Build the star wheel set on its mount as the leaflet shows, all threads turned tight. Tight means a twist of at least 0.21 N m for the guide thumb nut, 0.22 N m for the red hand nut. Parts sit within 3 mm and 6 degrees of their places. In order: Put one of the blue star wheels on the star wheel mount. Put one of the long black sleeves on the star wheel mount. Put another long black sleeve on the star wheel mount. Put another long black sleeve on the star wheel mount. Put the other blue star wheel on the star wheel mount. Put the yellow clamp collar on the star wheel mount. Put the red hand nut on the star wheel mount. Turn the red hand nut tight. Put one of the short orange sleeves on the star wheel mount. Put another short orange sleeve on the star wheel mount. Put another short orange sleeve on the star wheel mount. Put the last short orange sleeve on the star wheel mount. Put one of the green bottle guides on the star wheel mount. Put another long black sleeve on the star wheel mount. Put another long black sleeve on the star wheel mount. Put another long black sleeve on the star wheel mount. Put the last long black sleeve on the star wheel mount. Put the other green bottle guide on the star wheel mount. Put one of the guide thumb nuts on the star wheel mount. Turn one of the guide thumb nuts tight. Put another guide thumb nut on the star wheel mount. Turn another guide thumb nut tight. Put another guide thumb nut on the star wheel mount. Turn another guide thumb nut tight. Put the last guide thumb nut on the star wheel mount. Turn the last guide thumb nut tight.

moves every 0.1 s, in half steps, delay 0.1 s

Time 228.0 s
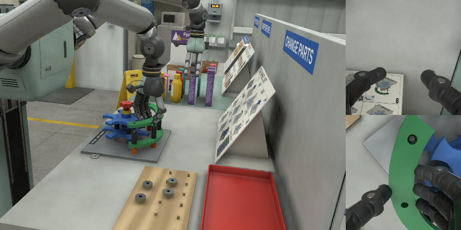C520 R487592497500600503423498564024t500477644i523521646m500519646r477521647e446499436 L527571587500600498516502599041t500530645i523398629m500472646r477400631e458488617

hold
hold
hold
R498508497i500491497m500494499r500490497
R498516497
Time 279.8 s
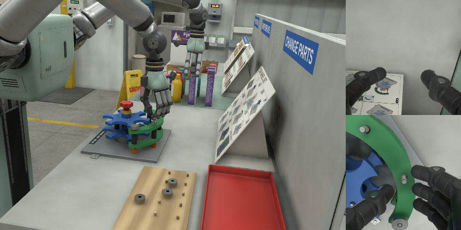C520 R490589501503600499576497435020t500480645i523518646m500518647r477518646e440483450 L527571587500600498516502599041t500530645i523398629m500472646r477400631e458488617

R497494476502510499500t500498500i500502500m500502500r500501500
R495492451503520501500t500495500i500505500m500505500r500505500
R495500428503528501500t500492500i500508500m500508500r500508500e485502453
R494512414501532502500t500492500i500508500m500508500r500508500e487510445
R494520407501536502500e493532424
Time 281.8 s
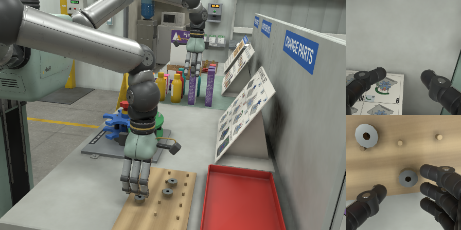C520 R487609423500600501476501403039t500471645i523528647m500528647r477527647e421511399 L527571587500600499516501599041t500530645i523398629m500472646r477400631e458488617

hold
hold
hold
hold
R498496504
hold
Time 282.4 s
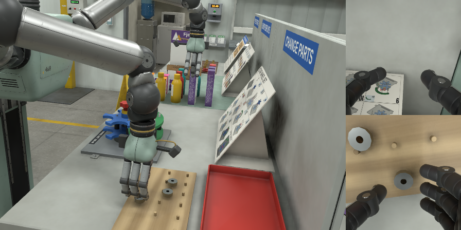C520 R487610422500600501476501403039t500471645i523528647m500528647r477527647e421512398 L527571587500600499516501599041t500530645i523398629m500472646r477400631e458488617

hold
hold
R497512502
R496524500
R496526500
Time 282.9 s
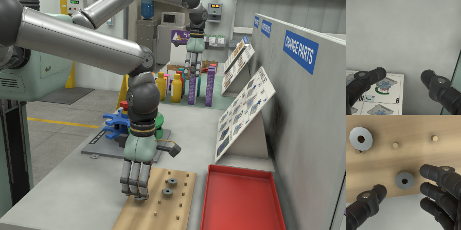C520 R487611422500600501476501403039t500471645i523528647m500528647r477527647e421512399 L527571587500600499516501599041t500530645i523398629m500472646r477400631e458488617

R497522499t500503500i500498500m500498500r500498500
R498516501t500506500i500495500m500495500r500495500
R498510501
R498504501t500506500i500495500m500495500r500495500
Rt500505500i500495500m500495500r500495500
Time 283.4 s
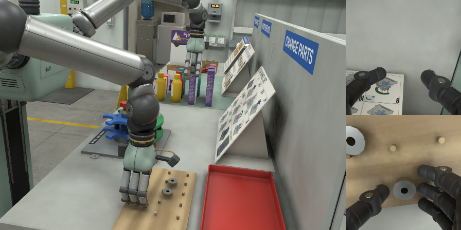C520 R487616422500600501476501403031t500475645i523524647m500524647r477524647e422515398 L527571587500600499516501599041t500530645i523398629m500472646r477400631e458488617

Rt500502500i500499500m500498500r500499500
Rt500504499i500498500m500498500r500498500
Rt500507497i500497499m500497499r500497499
hold
Rt500506498m500495498
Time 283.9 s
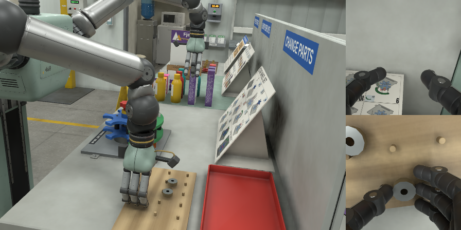C520 R487617422500600501476501403023t500480645i523520646m500521647r477520646e422515398 L527571587500600499516501599041t500530645i523398629m500472646r477400631e458488617

Rt500504499
R498494501m500493498r500499500
R497476502500498500500
R498454508500494500500
R500446533499484498500
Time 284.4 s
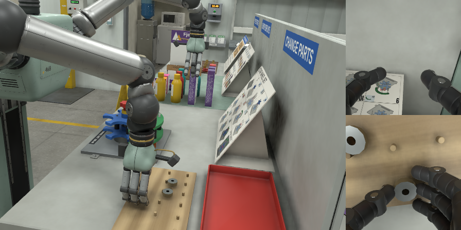C520 R487615422500600501476501403022t500481644i523518646m500521647r477517646e421514398 L527571587500600499516501599041t500530645i523398629m500472646r477400631e458488617

R501448563499472498500
R501454582497464499500
R503456592498462501500
R502460598500460500500
R502464598500460500500
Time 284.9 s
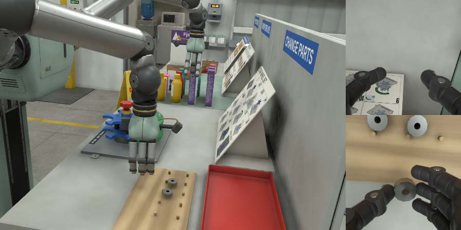C520 R487602439500600500502500400022t500481644i523518646m500521647r477517646e425506404 L527571587500600499516501599041t500530645i523398629m500472646r477400631e458488617

R502464598499460498500
R504466597499462498500
R504468597500462500500
R501470600500460500500
R502472598499460498500e534472570
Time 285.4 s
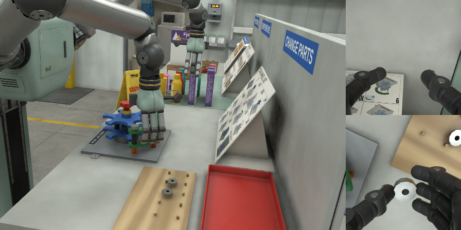C520 R488593466501600499539499408022t500481644i523518646m500521647r477517646e435499418 L527571587500600499516501599041t500530645i523398629m500472646r477400631e458488617

R502474598500460500500
R502476591500464500500
R501482584500468500500
R502488574499472498500
R500496561499476498500
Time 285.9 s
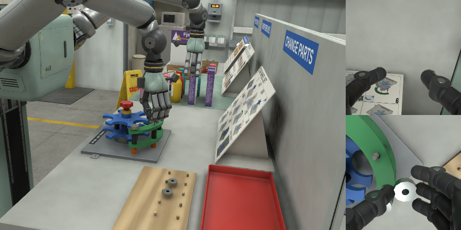C520 R489587491502600498568497427022t500481644i523518646m500521647r477517646e442493436 L527571587500600499516501599041t500530645i523398629m500472646r477400631e458488617

R500506542500482500500
R499516524500488500500
R498514508
hold
hold
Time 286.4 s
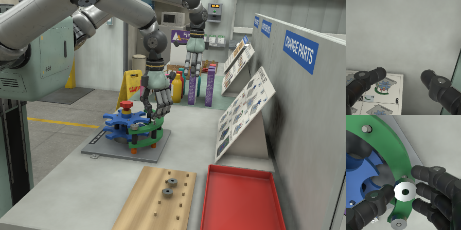C520 R490589502502600498578497438022t500481644i523518646m500521647r477517646e446493445 L527571587500600498516502599041t500530645i523398629m500472646r477400631e458488617

hold
hold
hold
R498498497
R497498495
hold
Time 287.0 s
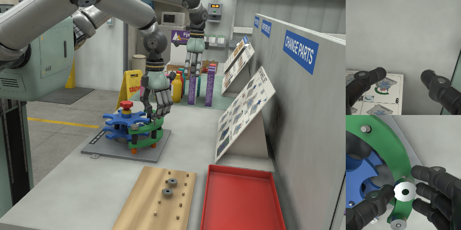C520 R490589502503600498578497438022t500481644i523518646m500521647r477517646e446493444 L527571587500600498516502599041t500530645i523398629m500472646r477400631e458488617

hold
hold
R496504498
R496510498501500497500
R496510498
R499506498
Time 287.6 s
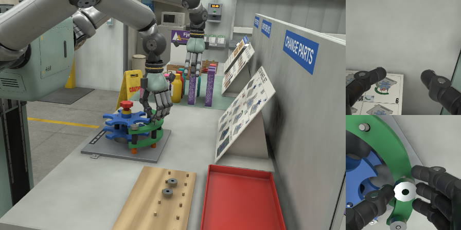C520 R490591501503600498578496438022t500481644i523518646m500521647r477517646e446494444 L527571587500600498516502599041t500530645i523398629m500472646r477400631e458488617

R497506499
R497506499
R497506499
R497506499
R496504498
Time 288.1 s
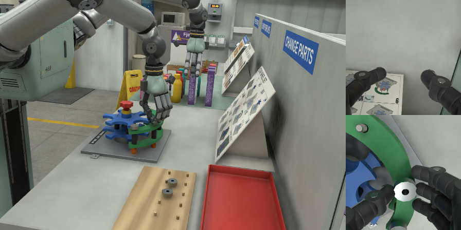C520 R490593501504600498578496438022t500481644i523518646m500521647r477517646e447495444 L527571587500600498516502599041t500530645i523398629m500472646r477400631e458488617

hold
hold
R499502498i500499500m500492498r500499500
R499506498500506500500t500507498i500497499m500491497r500498499
R499506498500546500500m500491497
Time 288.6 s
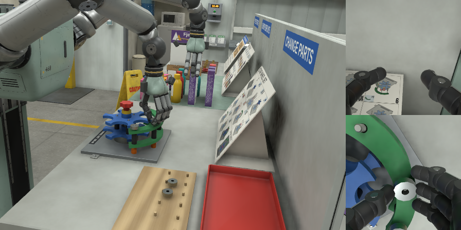C520 R490594501504600498578496437022t500481644i523517646m500521646r477517646e447495444 L527571587500600498516502599041t500530645i523398629m500472646r477400631e458488617

R499502498500588500500
R499502498500606500500i500499500r500499500e508508514
R500502500500612500500e505500516
R502500499500612500500e504498518
R501502497500612500500e505504511
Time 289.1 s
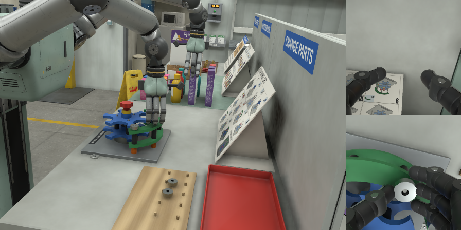C520 R490594502501600496505496400021t500482644i523515645m500521646r477515645e449497446 L527571587500600498516502599041t500530645i523398629m500472646r477400631e458488617

R500502496500612500500e504504507
R500502496500610500500t500505499e505506504
R500502496500610500500i500501500e506510499
R500502496500610500500r500501500e503508498
R500502496500610500500t500505499m500492498
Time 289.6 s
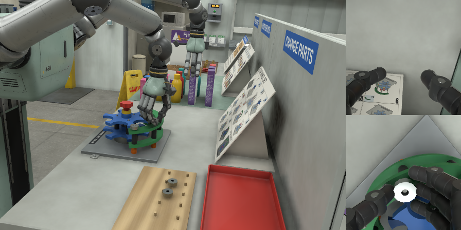C520 R491594502497600497417496444021t500481644i523515645m500521646r477515645e450498446 L527571587500600498516502599041t500530645i523398629m500472646r477400631e458488617

R499500494500612500500e502508492
R499502494501610502500t500504499e500506488
R497502495500612500500e502512485
R497502495500612500500m500493498e500510486
R497502495500612500500i500501501r500501501
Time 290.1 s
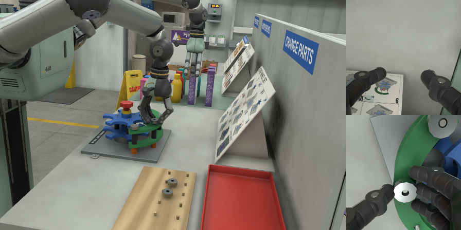C520 R491594501496600502410495544022t500482645i523516645m500521646r477516645e450500443 L527571587500600498516502599041t500530645i523398629m500472646r477400631e458488617

R497500495500612500500e498508485
R495500496500612500500t500503499e496504486
R495500496500610500500m500494499
R495502496501612502500e498504489
R495502496501610502500t500502500
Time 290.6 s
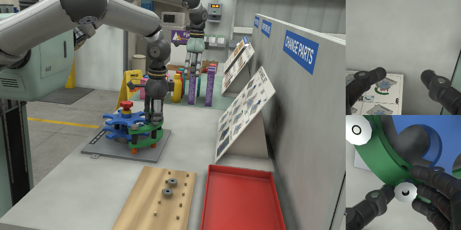C520 R490594501498600505492495600022t500482645i523517646m500521646r477517646e449502438 L527571587500600498516502599041t500530645i523398629m500472646r477400631e458488617

R494500499500610500500m500494499e501506494
R494500499500612500500i500501500r500501500e498496501
R494500499500612500500t500501500m500495499
R494500499500610500500m500496499e503502505
R497500499500604500500t500500499m500497499e502494511
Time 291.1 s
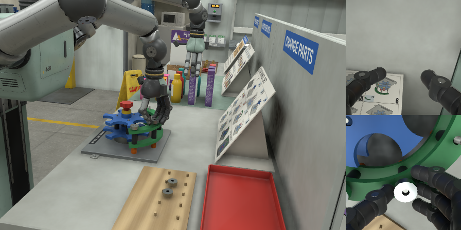C520 R490594501503600504582496558022t500481645i523518646m500522647r477517646e449502437 L527571587500600498516502599041t500530645i523398629m500472646r477400631e458488617

R497500499500568500500t500501500m500499500
R496500498500526500500t500501500m500501500
R496500498500506500500t500499500
Ri500501500m500501500r500501500
Rt500498500i500502500m500501500r500502500
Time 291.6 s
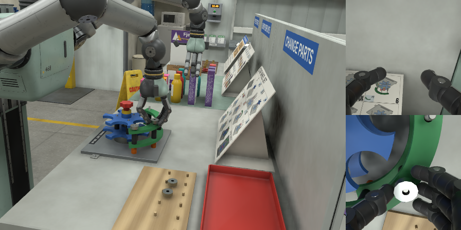C520 R490595501504600502598496520025t500481645i523518646m500523647r477518646e449502438 L527571587500600498516502599041t500530645i523398629m500472646r477400631e458488617

Rt500497500i500504500m500503500r500504500
Rt500494500i500505500m500504500r500505500
R497498499500496500500m500503500
R500494500498460504500m500500499
R504492502495414508500m500498500r500502501e500478531
R502492503496390505500e496470531
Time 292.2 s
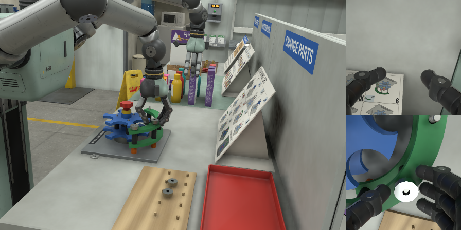C520 R490594501502600502595497532034t500475645i523523646m500527647r477523646e449501439 L527571587500600499516501599041t500530645i523398629m500472646r477400631e458488617

R498496501498384501500m500498500r500501500e492474521
R497498499500382500500i500501501
R498498497502382499500e491476515
R499498498502384499500
R497498499500382500500
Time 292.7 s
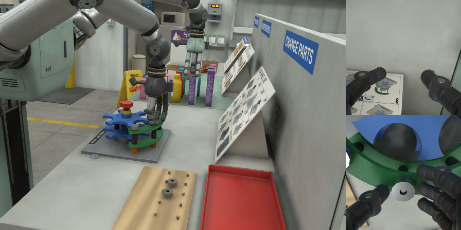C520 R490594501499600500517500599033t500474645i523524647m500525647r477524646e446493445 L527571587500600498516502599041t500530645i523398629m500472646r477400631e458488617

R497500499500382500500e488476522
R497498499502380499500
R497498499502382499500
R498498497499382498500e488474526
R496500498499382498500
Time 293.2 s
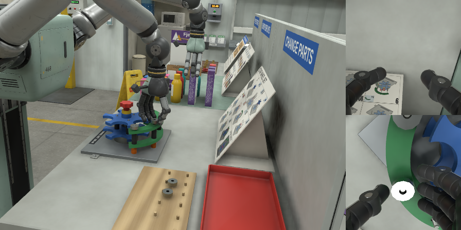C520 R490594501499600501419499559033t500474645i523525647m500524647r477524646e443487449 L527571587500600498516502599041t500530645i523398629m500472646r477400631e458488617

R497498499502384499500
R497498499502382499500e486478527
R497498499500382500500
R497498499500384500500
R499498498502386499500t500501500i500498500e495492515
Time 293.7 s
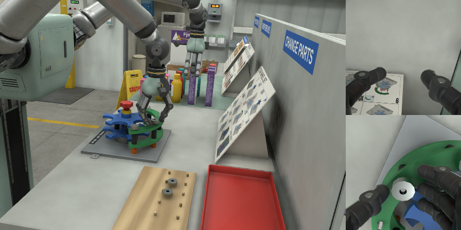C520 R490594501499600500411500454033t500474645i523525647m500524647r477524646e439480457 L527571587500600498516502599041t500530645i523398629m500472646r477400631e458488617

R496498498502388499500t500504500i500495500m500496500r500496500
R498498497502390499500t500505500i500494500m500495500e500500504
R499498498500388500500t500505500m500495500r500496500e505508497
R497500499500386500500t500502500i500498499m500499500r500500501e504506500
R497500499501414497500t500505498i500498499m500498499r500499500e504504500
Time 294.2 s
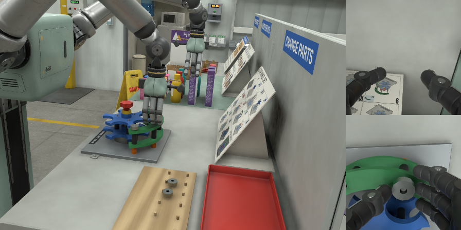C520 R490594501499600500498500400026t500478645i523519647m500521647r477521646e437478459 L527571587500600498516502599041t500530645i523398629m500472646r477400631e458488617

Rt500508497i500496499m500496499r500497499e506508491
R497498499500518500500t500510496i500496498m500495498r500495498e522528467
R499498498500570500500e534548448
R500498496500604500500t500508498i500497499m500492498r500497499
R497498495500614500500t500507498
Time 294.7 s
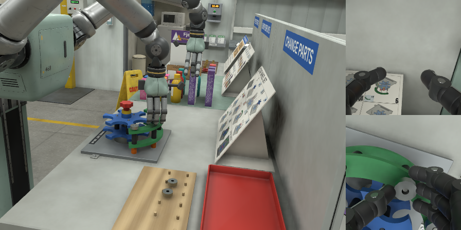C520 R490594502500600501511501401022t500482644i523515645m500521647r477517645e441483453 L527571587500600498516502599041t500530645i523398629m500472646r477400631e458488617

R497498495500618500500
R498498497500616500500i500499500r500499500
R498498497499618503500
R496498498499616503500
R496500498500618500500t500507498m500493498e513524490
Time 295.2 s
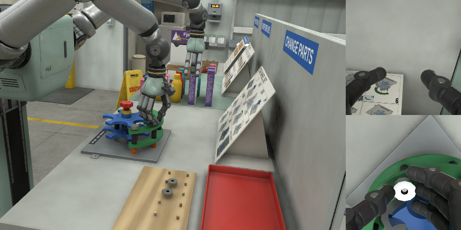C520 R491594501500600501417500444022t500481644i523513645m500520647r477515645e446492446 L527571587500600498516502599041t500530645i523398629m500472646r477400631e458488617

R495498496500616500500t500506498m500494498
R494498499500616500500i500501501r500501501e508518495
R494500499500616500500t500505499
R494498499500618500500e511522495
R496498498501616502500t500504499i500501500m500495499r500501500
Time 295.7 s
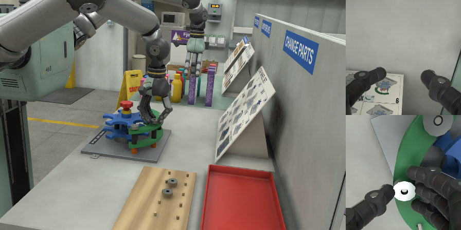C520 R490594501500600501413500549022t500481644i523513645m500520647r477516646e448497443 L527571587500600498516502599041t500530645i523398629m500472646r477400631e458488617

R497498499501616502500m500496499e504506502
R496500500500616500500t500503499i500501500m500496499r500502500e501500506
R496498500500618500500t500502500i500502501m500496499e500496507
R497498499500616500500
R497500499500618500500t500503499i500501500e503502505
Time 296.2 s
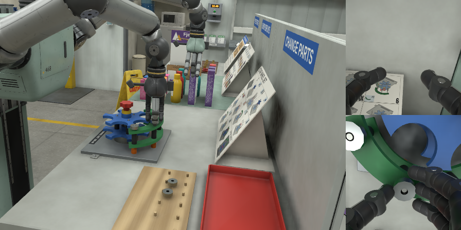C520 R490594501500600500504500600023t500480645i523515646m500521647r477518646e449499442 L527571587500600498516502599041t500530645i523398629m500472646r477400631e458488617

R497500499500616500500t500503499e502500503
R497498499500616500500t500502499m500497499e500496504
R497500499502618499500m500496499e503504501
R497500499502592499500t500501499m500498499
R499498498500550500500t500501500m500501500
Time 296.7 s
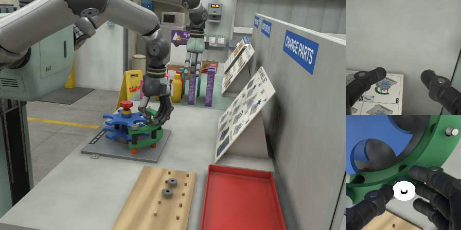C520 R490594501500600500590500543023t500480645i523515646m500520647r477518646e449499442 L527571587500600498516502599041t500530645i523398629m500472646r477400631e458488617

R499498498500514500500t500499500r500501500
Ri500501500m500501500
Rt500499500i500502500m500501500r500502500
R497500499500500500500t500499500i500503500m500502500r500502500
Rt500496500i500505500m500504500r500504500
Rt500496500m500503500r500503500
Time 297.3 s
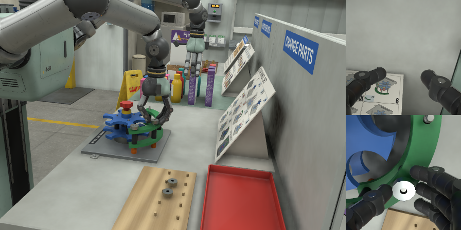C520 R490594501500600500598500521026t500478645i523517646m500522647r477520646e449500442 L527571587500600498516502599041t500530645i523398629m500472646r477400631e458488617

R497498499500488500500i500504500
R497498499500446500500i500503501e495488508
R497498499500406500500i500503501m500499500r500501501
R497498499500386500500e491476512
R499496498502384499500r500501500
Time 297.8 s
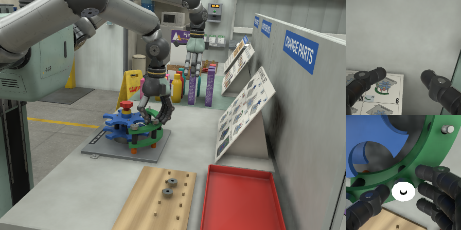C520 R490594501499600500583500556033t500474645i523523646m500525647r477523646e449498443 L527571587500600498516502599041t500530645i523398629m500472646r477400631e458488617

R498498497500384500500r500501500e490474514
R496500498500384500500
R497498499500382500500e488476519
R497498499500382500500
R499498498502384499500e489476521
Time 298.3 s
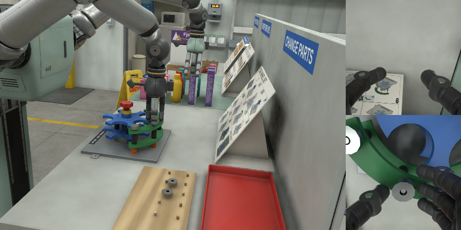C520 R490594501499600500487500599032t500474645i523524647m500524647r477524647e445491447 L527571587500600498516502599041t500530645i523398629m500472646r477400631e458488617

R497498499502384499500
R497498499502384499500
R497500499500382500500e488476526
R499498498499384498500
R497498499501384497500
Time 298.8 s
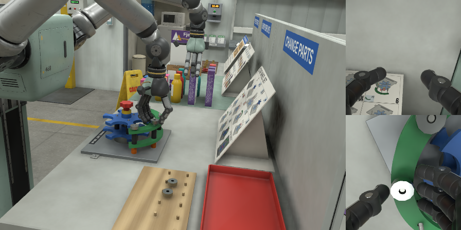C520 R490594501499600501406499534032t500474645i523524647m500524647r477524647e442484452 L527571587500600498516502599041t500530645i523398629m500472646r477400631e458488617

R496498498502384499500e486480527
R498498497500390500500e490488522
R499498498500388500500e498496513
R497498499500388500500t500502500i500499500m500498500r500499500e503502501
R497498499502388499500t500505500i500495500m500495500r500495500
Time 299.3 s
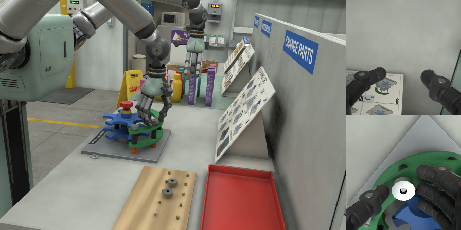C520 R490594501499600500425500434032t500474645i523524647m500524647r477524647e438479458 L527571587500600498516502599041t500530645i523398629m500472646r477400631e458488617

R496500498502388499500t500505500m500494500e502502503
R496498498500388500500t500505500i500496500r500495500e505506497
R497498499500390500500t500503499i500500499m500498499r500500499
R498500501502422499500t500506497i500499499m500496498r500499499e501500506
R497498499501470497500t500509497i500497499m500494498r500498499e506506494
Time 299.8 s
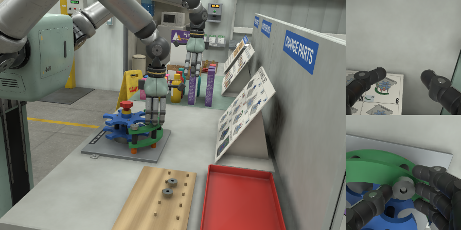C520 R490594501499600500520500402024t500479645i523519646m500521647r477519646e438479459 L527571587500600498516502599041t500530645i523398629m500472646r477400631e458488617

R499498498500530500500t500507497e523532465
R498498497500580500500t500504499i500498500
R500498496500608500500t500501500i500501500r500500501
R498498497500614500500i500501500
R497498499500616500500t500505499i500499500r500499500
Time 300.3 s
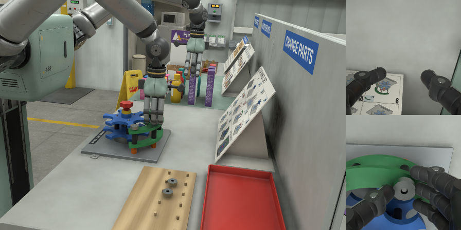C520 R490594501500600501484500401022t500480644i523517646m500520647r477518646e442485452 L527571587500600498516502599041t500530645i523398629m500472646r477400631e458488617

R497498499500616500500t500506498
R499500498500616500500t500507498m500494498r500498499
R496500498500618500500
R496498498498620501500t500508498i500498500m500493498r500498500
R496498498501618502500t500507498i500499500e514526492
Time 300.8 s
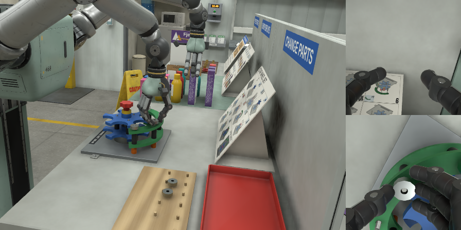C520 R490594501500600501405500469022t500481645i523516646m500520647r477516646e446493445 L527571587500600498516502599041t500530645i523398629m500472646r477400631e458488617

R496500498500616500500t500506498e508518495
R496498498500614500500t500504499i500501500m500495499r500501500
R494498499500618500500t500503499r500502500e510520494
R496500498501616502500t500502499i500502500m500496499
R497500499501616502500e506508501
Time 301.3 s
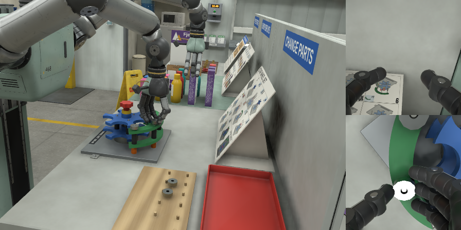C520 R490594501500600500430500572022t500480645i523516646m500520647r477516646e448498442 L527571587500600498516502599041t500530645i523398629m500472646r477400631e458488617

R496498500500618500500
R496498500500618500500t500504499i500499500m500494498e500500504
R497500499500616500500t500507498i500498500r500499500e499498503
R497498499500618500500t500509497m500493498r500498499e500496504
R497498499500618500500t500508498e503502501
